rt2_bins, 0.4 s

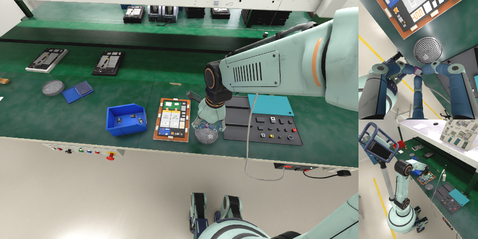R 343 133 135, 0 0 -100, 48 -88 0, 18, tips 0 -17 132, 15 8 132, -15 8 132. Base. Head 5 58. Camera 50 216 636, 53 5 -85, 9 -100 0

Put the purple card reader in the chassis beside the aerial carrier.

0 179 181 86 128 128 53 249 128 128 128 128 128 128 128 128 128 128 128 128 128 128
